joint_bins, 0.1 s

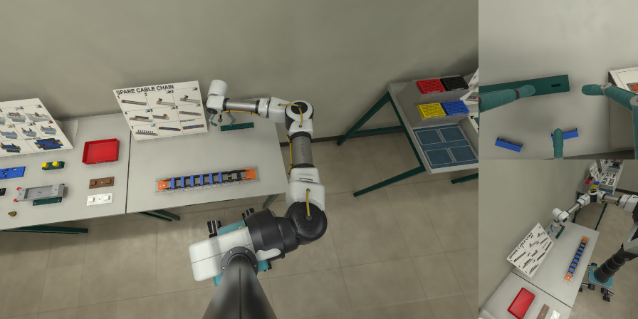R joints 83 27 -99 85 78 -76 18, 667 -114 66, 9 -3 -100, 73 68 5, 80, tips 0 -46 199, 40 23 199, -40 23 199. Torso joints 446. Base. Camera 35 -23 1095, 34 -10 -93, -28 -96 0

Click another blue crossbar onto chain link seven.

126 122 128 113 131 130 108 116 128 128 128 128 128 128 128 128 128 128 128 128 128
